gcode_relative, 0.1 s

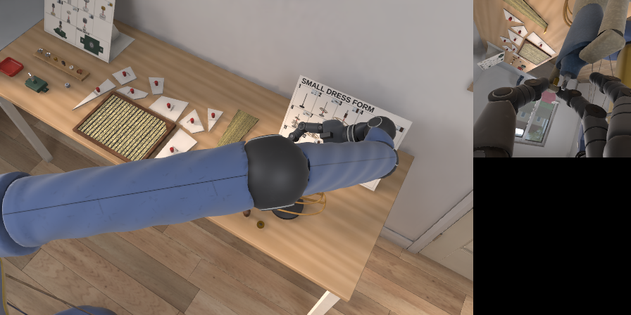R 224 -989 1123, 45 66 -60, -89 33 -30, 37, tips 0 -16 178, 15 71 178, -15 16 180. Base. Camera -327 -639 2087, 50 -17 -85, -32 -95 0

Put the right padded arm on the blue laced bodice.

G91 G1 X0.0 Y-1.2 Z-1.8 A0.0 B0.0 C0.0 S22.5
